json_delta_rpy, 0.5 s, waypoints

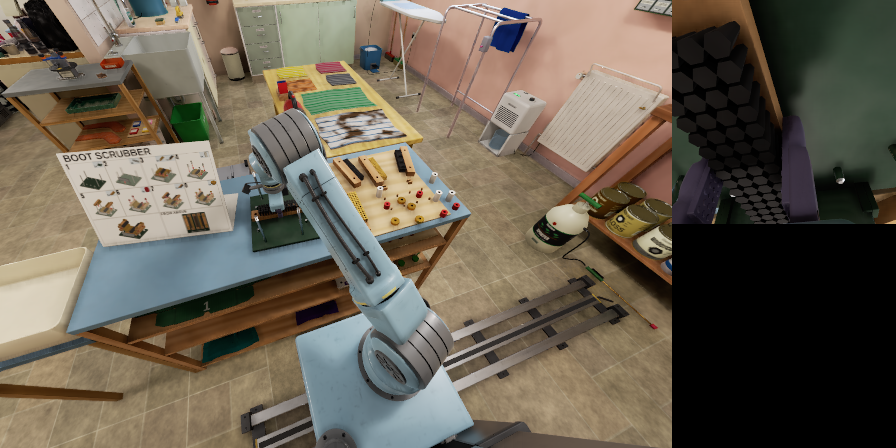R 620 169 46, 0 0 -100, 100 -8 0, 36. Base. Head -19 52. Camera 11 160 665, 59 -20 -78, -32 -95 0

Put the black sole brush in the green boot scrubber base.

{"arm": {"position": {"x": 0.0, "y": 0.4, "z": -14.2}, "grip": 0.00}, "base": {"forward": 0.0, "left": 0.1, "turn_left": 0.0}}
